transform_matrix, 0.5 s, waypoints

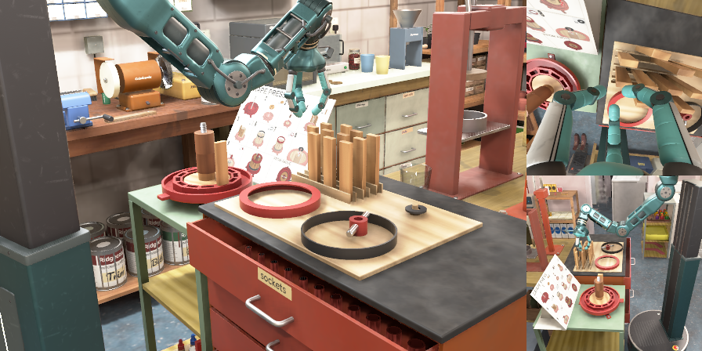R 583 -65 183, 2 0 -100, -57 -82 -1, 29, tips 0 -23 152, 19 11 152, -20 11 153. Base. Camera -541 -871 481, 73 61 -32, 63 -77 -4
matrix: 0.819 -0.573 0.022 0.583 -0.573 -0.820 0.002 -0.065 0.017 -0.014 -1.000 0.183; gripper: 0.029; thumb: 0.000 -0.023 0.152; index: 0.019 0.011 0.152; middle: -0.020 0.011 0.153
base: 0.000 0.000 0.000

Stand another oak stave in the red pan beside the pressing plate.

matrix: 0.716 -0.698 0.000 0.591 -0.698 -0.716 -0.004 -0.085 0.003 0.003 -1.000 0.168; middle: -0.020 0.011 0.152
